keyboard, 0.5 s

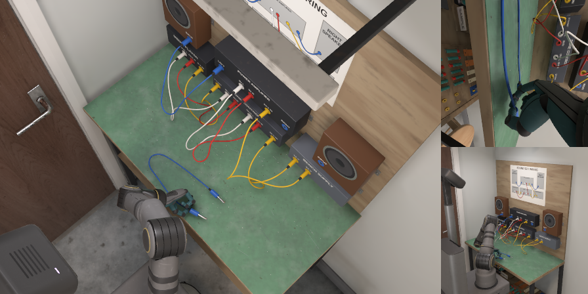R -92 1574 446, 55 71 -45, 63 0 77, 0, tips 15 32 90, 19 43 92, 5 36 56. Base. Camera 1593, 0 92 39, 100 0 0

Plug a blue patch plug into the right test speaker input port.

> a4 r16 w3 middle 0 1 -3
